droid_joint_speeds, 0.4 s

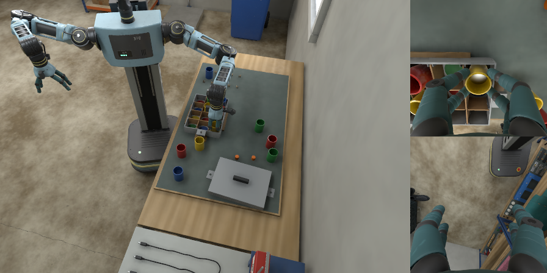R joints 49 112 -28 132 -64 96 119, 296 -370 232, 0 0 -100, 0 100 0, 112, tips 19 -66 131, 19 66 131, -19 66 131, -19 -66 131. L joints 57 62 -52 91 -105 98 3, 494 375 76, 0 0 -100, 94 -35 0, 27, tips 19 21 130, 19 -22 131, -19 -23 131, -19 21 131. Torso joints 692. Base. Camera 1359 204 1135, -60 8 -80, 13 99 1

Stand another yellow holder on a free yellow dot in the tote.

[0.00, 0.00, 0.00, 0.00, 0.00, 0.00, 0.00, 0.00, 0.000, 0.000, 0.000, 0.000, 0.000, 0.000, 0.000, 0.000, 0.000, 0.000, 0.000, 0.000, 0.00, 0.00, 0.00, 0.00, 0.00, 0.00, 0.00, 0.67, 0.000, 0.013, 0.000, 0.000, -0.013, 0.000, 0.000, -0.013, 0.000, 0.000, 0.013, 0.000, 0.000, 0.000, 0.000, 0.000]
